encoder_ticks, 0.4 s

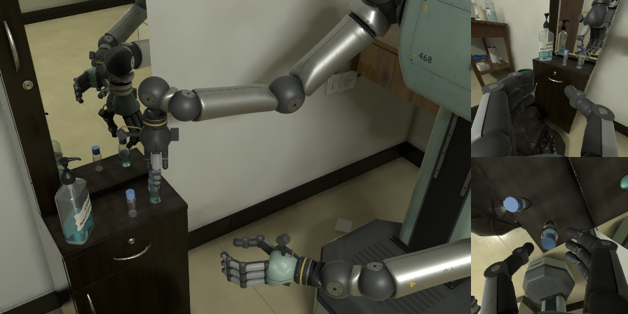R joints 40 12 1 63 42 -103 66, 654 -397 97, 5 0 -100, -42 -91 -2, 52, tips 0 -35 145, 23 34 147, 0 34 147, -23 34 146. L joints 17 13 -35 72 -23 13 103, 621 -70 72, 58 -81 -9, -81 -58 -2, 50, tips 0 35 145, 23 -33 147, 0 -33 146, -23 -33 146. Torso joints 550. Camera 1048 550 896, -45 -67 -59, -84 54 3
2502,2179,2056,2759,2527,872,2798,52,0,-35,145,23,34,147,0,34,147,-23,34,146,2238,2193,1646,2862,1788,2201,3216,50,0,35,145,23,-33,147,0,-33,146,-23,-33,146,550

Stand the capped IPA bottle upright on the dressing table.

2506,2178,2060,2751,2525,877,2797,52,0,-36,145,23,34,147,0,35,146,-23,33,147,2238,2193,1646,2862,1788,2201,3216,50,0,34,145,23,-33,146,0,-33,147,-23,-33,146,550
